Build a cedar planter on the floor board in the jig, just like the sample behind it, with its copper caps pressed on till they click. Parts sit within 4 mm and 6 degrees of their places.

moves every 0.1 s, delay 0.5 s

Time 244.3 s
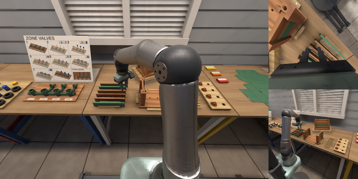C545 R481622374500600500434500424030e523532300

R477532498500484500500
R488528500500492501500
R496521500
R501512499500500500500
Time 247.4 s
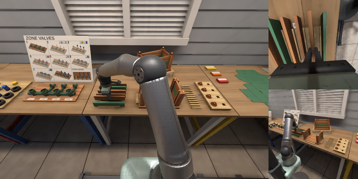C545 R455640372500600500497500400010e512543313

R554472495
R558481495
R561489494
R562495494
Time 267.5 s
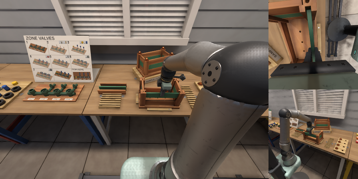C545 R546627362500600500497500400010e542524283

hold
R500498500
R500488500
R498476501
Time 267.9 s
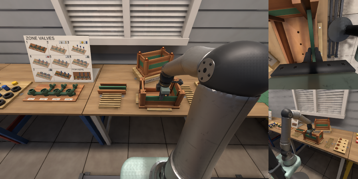C545 R546634362500600500497500400027e543525286

R490463504
R480455509
R466461515
R455473520
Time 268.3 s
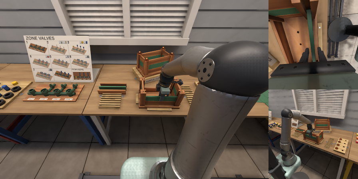C545 R546634362500600500497500400030e543525286

R447488524
R445499525
R444508525
R444512524
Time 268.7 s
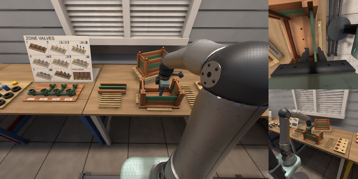C545 R542619364500600500497500400030e540524281

R445516524
R446519524
R446520524
R446519524
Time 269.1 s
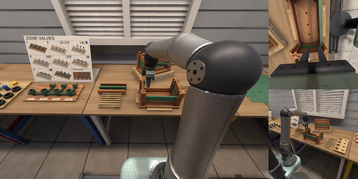C545 R520612374500600500497500400030e537526289

R447519524
R447520524
R448523524
R451527522
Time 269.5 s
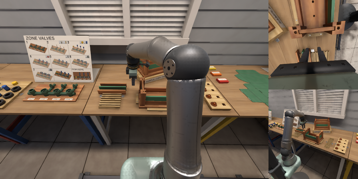C545 R496618385500600500497500400030e529534305

R463535517
R476540511
R489533506
R497523502
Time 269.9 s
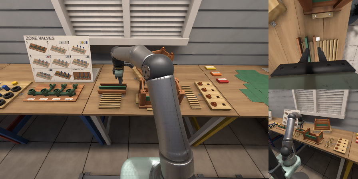C545 R473627395500600500497500400030e517548320

R501512500
R500506501
hold
hold
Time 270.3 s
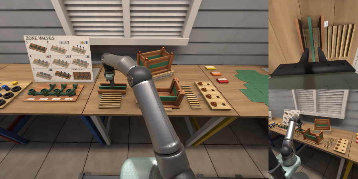C545 R456641403501600500497500400030e505564329

hold
R501500500500500500470
hold
hold
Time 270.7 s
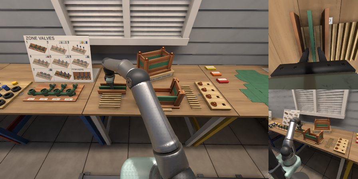C545 R455648404500600500497500400030e504567331

hold
R500493500
R500481500
R500465500
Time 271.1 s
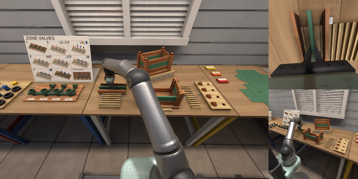C545 R455648404500600500497500400010e504567331

R500451499
R504444498
R511445497
R525451497
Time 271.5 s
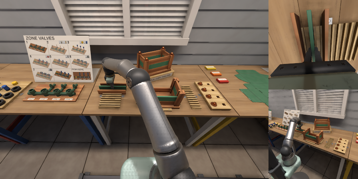C545 R455646403500600500497500400010e504567331

R541460496
R553469495
R558477495
R560483495
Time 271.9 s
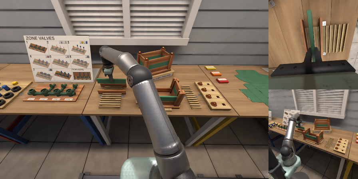C545 R456625403500600500497500400010e505561328

R562487495
R563490495
R563492495
R563493495
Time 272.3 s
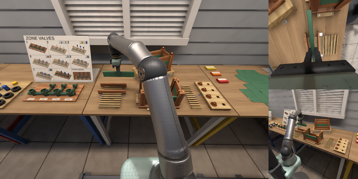C545 R475608401500600500497500400010e515550321

R563493495
R563493495
R562493495
R555499495
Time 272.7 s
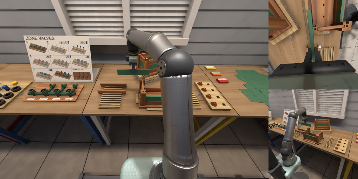C545 R503603398500600500497500400010e529540313

R544509496
R528516498
R513519499
R503516500
